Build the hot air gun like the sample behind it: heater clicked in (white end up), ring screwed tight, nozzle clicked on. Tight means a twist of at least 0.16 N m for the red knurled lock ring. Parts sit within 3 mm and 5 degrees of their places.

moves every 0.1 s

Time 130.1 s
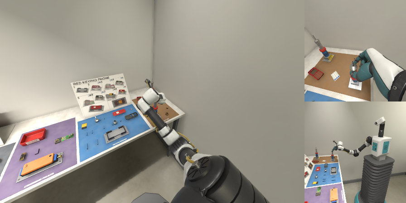C536 R508611410473578556590500544012t515528624i517565625m507544569r491540561l480539555e537616315 E457535

Rm500500497r500500497l500500498
hold
Rm500500497r499501498l500501498
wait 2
Rt502512497i501487497
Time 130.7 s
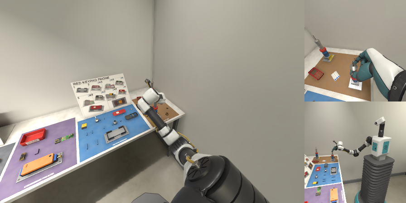C536 R508611410473578556590500544012t514528624i517565625m507544564r490540557l479540552e536616315 E457535

R500496498t501500500i500499500m500500501r501499501l500499501
Rt500498500i500502500
Rt500496500i500504500
Rt500489500i500510500m500500503r500500502l501500502
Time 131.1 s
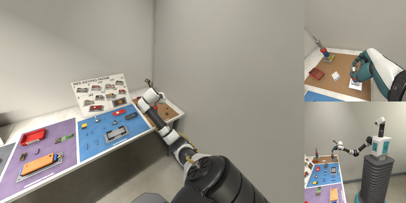C536 R508610410473578557590500544016t514526624i516568626m507544565r491539558l478539553e537616315 E457535

Rt501487500i500513500m500500506r499500503
Rt501491500i499509500m500500506l500501504
Ri499503500m500500506r499501505l500500503
Rr500501504l500500504
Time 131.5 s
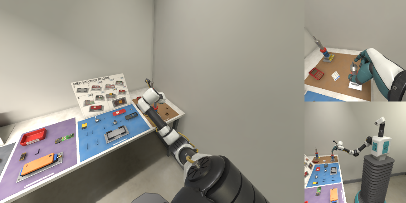C536 R508610410473578557590500544032t515514624i516580626m507544572r490540562l479540556e537616315 E457535

Rr500501503
Rr500500502
hold
R501498491
R504496479m499500501
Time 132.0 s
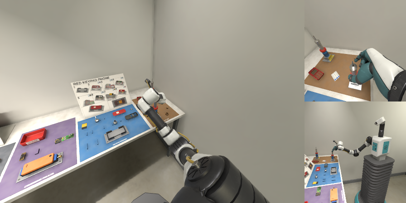C536 R508610409473578557590500544032t515514624i515579626m507544574r490540566l479539559e537616314 E457535

R504494465
R500491454
R498491454
R497493462
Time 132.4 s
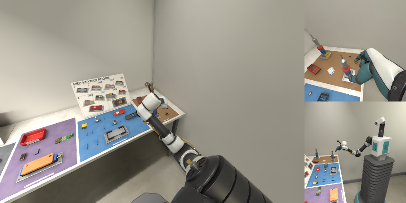C536 R509607393473578557590499544032t515514624i515579626m506544574r490540566l479539559e542621308 E457535

R497495473
R498497483
R499497490
hold
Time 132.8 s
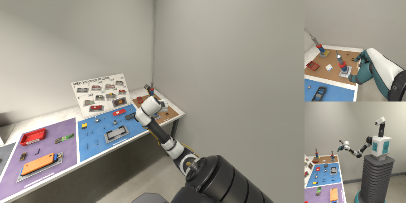C536 R509606385473578557590500544032t515514624i515579626m506544574r490540566l479539559e542623305 E457535

hold
hold
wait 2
R498498499
hold
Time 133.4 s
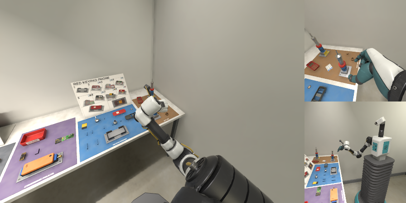C536 R508606384473578557590500544032t515514624i515579626m506544574r490540566l479539559e541623305 E457535

hold
hold
hold
hold
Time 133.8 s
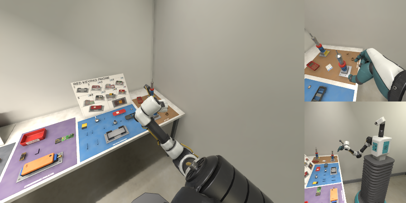C536 R508606384473578557590500544032t515514624i515579626m506544574r490540566l479539559e541623305 E457535

hold
hold
hold
hold
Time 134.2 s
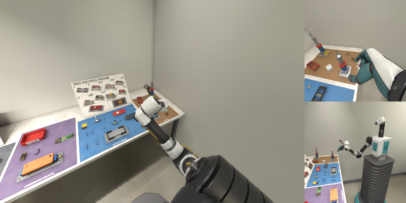C536 R508606384473578557590500544032t515514624i515579626m506544574r490540566l479539559e541623305 E457535

done
